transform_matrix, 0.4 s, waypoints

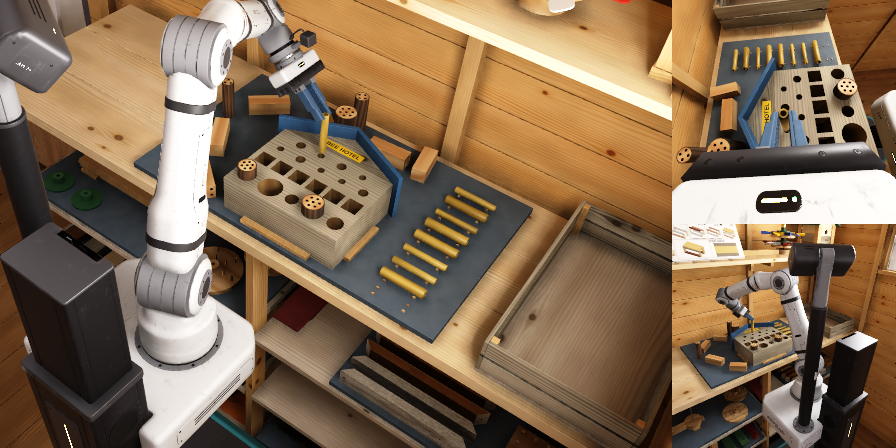R 528 30 1090, 0 -71 -71, -100 -1 1, 13. Base. Camera -523 -658 2049, 60 36 -71, 58 -81 9
matrix: 0.013 -1.000 0.004 0.528 -0.707 -0.012 -0.707 0.030 0.707 0.006 -0.707 1.090; gripper: 0.013
base: 0.000 0.000 0.000

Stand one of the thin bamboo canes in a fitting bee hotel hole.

matrix: 0.014 -1.000 0.003 0.528 -0.709 -0.012 -0.706 0.030 0.706 0.007 -0.709 1.078; gripper: 0.000
